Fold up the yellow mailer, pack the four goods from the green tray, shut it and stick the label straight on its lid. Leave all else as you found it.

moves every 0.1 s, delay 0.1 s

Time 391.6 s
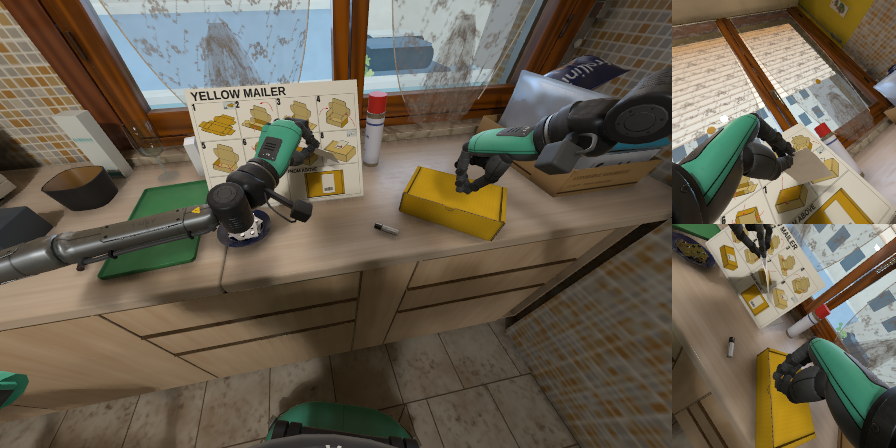C546 R561565336503598519444486582000t516542624i524551625m506550625r490541560l478540554e624548242 L487557361536547580481588457000t515459624i524450626m506446625r490458556l478458551e389553277 E506540

B504469471
B502478480
B501487488
hold
hold
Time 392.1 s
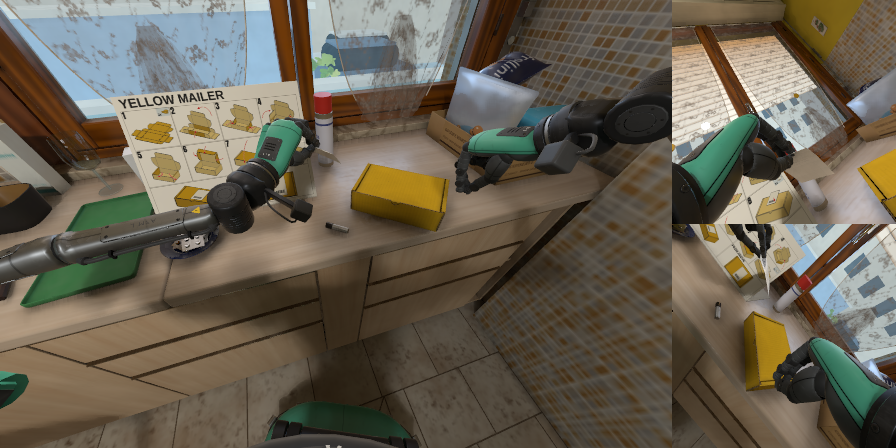C546 R561565336503598519444486582000t516542624i524551625m506550625r490541560l478540554e622548244 L487557362536547581481588457000t515459624i524450625m506446625r490457556l478458551e386554276 E506540

hold
hold
hold
hold
hold
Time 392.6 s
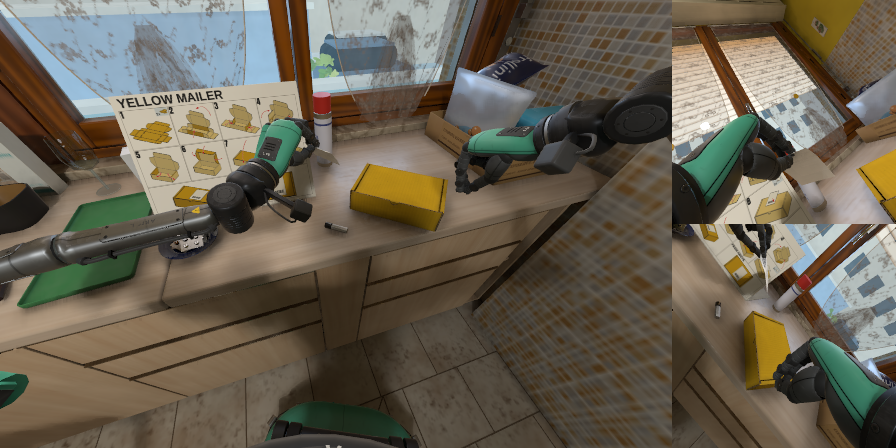C546 R561564336504598519444486582000t516542624i524551625m506550625r490541560l478540554e622548244 L487557361536547581481588457000t515459624i524450625m506446625r490457556l478458551e387553276 E506540

hold
R503503518499500501500 L519501500500498499500
R507506536498501503500 L540503501499496498500
R510510547497501504500 L554505502498495497500e545522537
R511510547497501504500 L554504503498495497500e549519534
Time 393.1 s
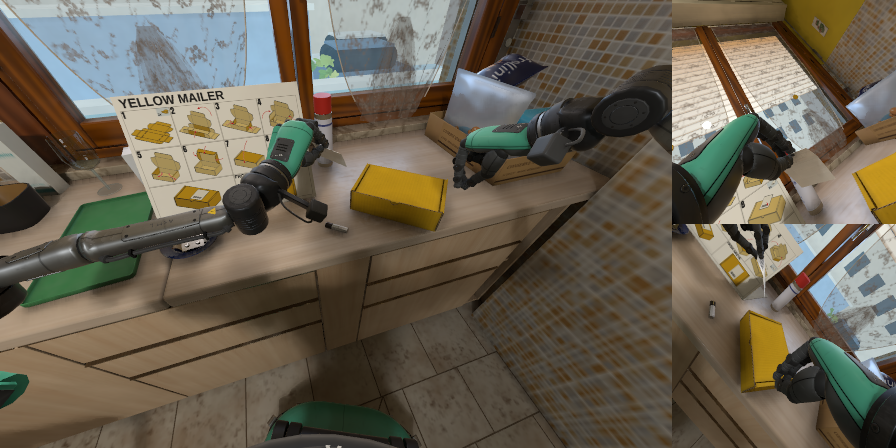C546 R563566345501598517445486582000t516542624i524551625m506550625r490541560l478540554e619551253 L497558362534547581484588456000t515459624i524450625m506446625r490457556l478458551e398560286 E506540

R510508546498501504500 L552503500499495497500e552518530
R509507545498501504500 L551502499499494497500e554517525
R509508545498501503500 L551503499499494497500e557514521
R509508543499502503500 L551503501499495497500e558511516
R506506528 L551504501499495497500e558509512
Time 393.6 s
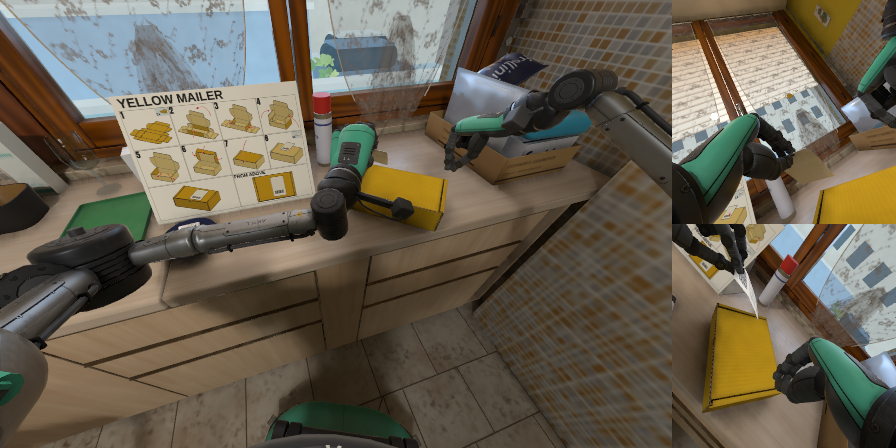C546 R568570368494599512447487584000t516542624i524551625m506550625r490541560l478540554e607552269 L523560362529547583493588452000t515459624i524450625m506446625r490457556l478458551e426567297 E506540

R502502511 L550506501499495497500e557507507
L543514501e547507502
R500499499500500500500 L532523502e534508497
L517519502e518506497
L506508501500500500500
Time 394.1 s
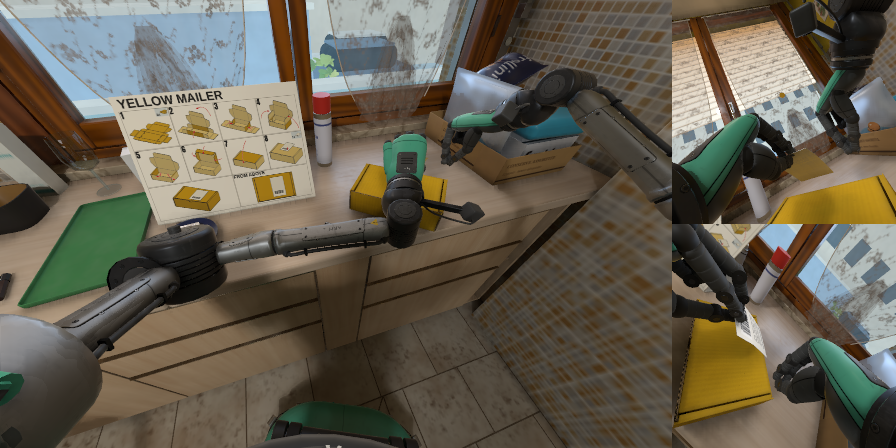C546 R568571373493599512448486584000t516542624i524551625m506550625r490541560l478540554e605552271 L544567363526548584498587451000t515459624i524450625m506446625r490457556l478458551e446571298 E506540

R499499500
hold
R500499499
hold
L499501500
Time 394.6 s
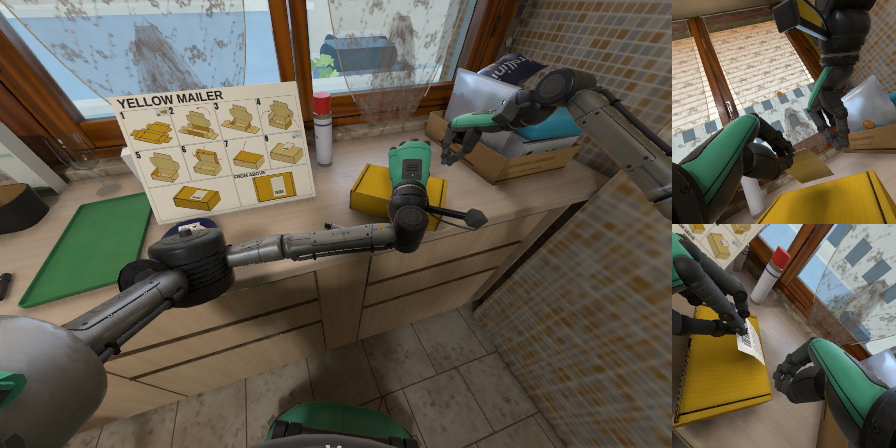C546 R568571373493599512448486584000t516542624i524551625m506550625r490541560l478540554e605552271 L545567363526547584498587451000t515459624i524450625m506446625r490457556l478458551e447571298 E506540

L498505500499502497500
L497509500498505495500
L497510500t503489497i497508497
L498509498
L498512494
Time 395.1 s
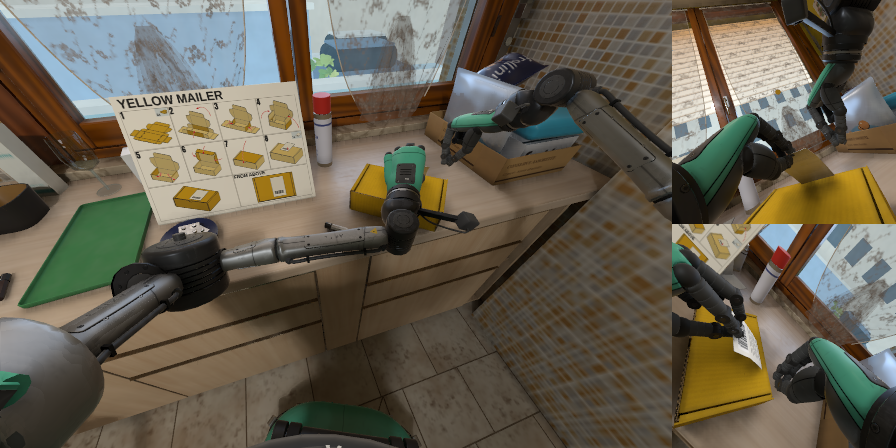C546 R568571373493599512448486584000t516542624i524551625m506550625r490541560l478540554e605552271 L544571363531548582500586450000t515459624i524450626m506446625r490457556l478458551e444573297 E506540

R498501501 L496515491
R487506506499500499500 L495518489
R474511511498500498500 L495520489e495507496
R467516514498499498500 L496521491e496506496
R467518514498499498500 L497519494e498506496
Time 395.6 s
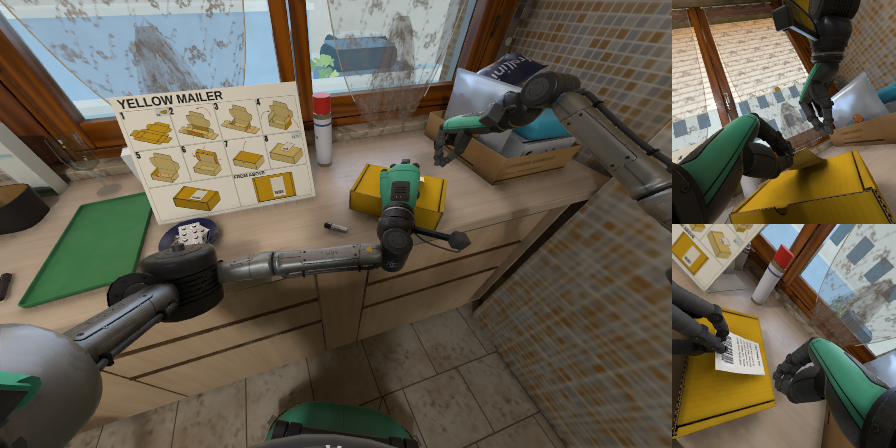C546 R562574376494599510448489584000t516542624i524551625m506550625r490541560l478540554e600553276 L542579358531548582500586450000t515459624i524450626m506446625r490457556l478458551e441576294 E506540

R469522511497500498500 L498516495
R473524508 L499512496
R483521503499500499500
R494514500 L500501499
R500508499
